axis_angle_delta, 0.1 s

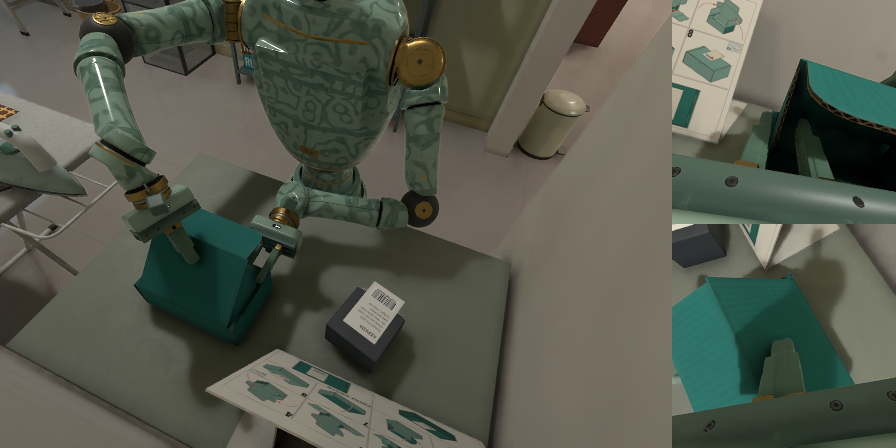R 637 -14 952, 19 49 -85, 95 -30 5, 0. L 593 85 896, 100 5 -1, 5 -100 5, 25. Base. Camera 879 341 1532, -58 -19 -79, -39 92 6

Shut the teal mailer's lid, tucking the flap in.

right position: 0.0 0.0 -0.4; rotation: -0.38 -0.55 -0.74 0.1
left position: 0.3 0.4 0.0; rotation: 0.61 0.59 0.53 0.5; gripper: 3.1
base: 0.0 0.0 0.0
